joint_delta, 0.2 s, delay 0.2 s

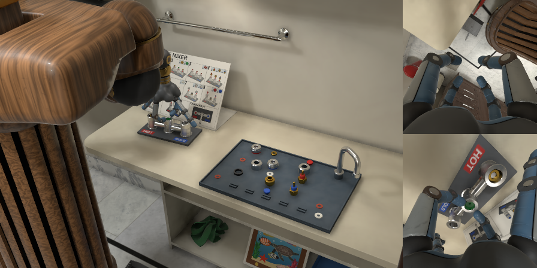R joints -56 66 86 58 -67 -80 10, 756 85 75, 0 0 -100, 97 -24 0, 33, tips 0 -26 162, 143 0 160, 0 26 162, -146 0 158. L joints 76 77 -96 142 77 -97 140, 436 300 275, 0 0 -100, -26 -96 0, 60, tips 0 40 179, 39 0 179, 0 -40 179, -40 0 179. Torso joints 409. Base. Camera -692 -786 1067, 75 37 -54, 40 -91 -6

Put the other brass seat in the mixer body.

R500500500503500498495501t500500500i503500497m500500500r500500500 L500500500500500500500499i500500500m500500500r500500500 B500500500
